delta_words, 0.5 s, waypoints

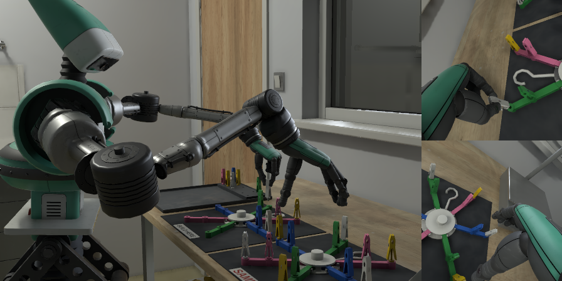R 200 254 995, 0 100 0, 99 0 14, 96, tips 15 -12 123, 21 106 124, 4 106 125, -13 107 122, -28 104 102. L 180 342 1582, 2 100 0, -83 2 55, 0, tips 15 -36 124, 16 -57 125, 7 -46 63, -10 -43 56, -22 -42 51. Base. Camera 441, 0 13 99, 100 2 0

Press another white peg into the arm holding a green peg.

R right 0 tipaway 0 L down 14 tipnear 1 tipright 1t505471486i506530484m500501501r500501500l501500501 B500500500
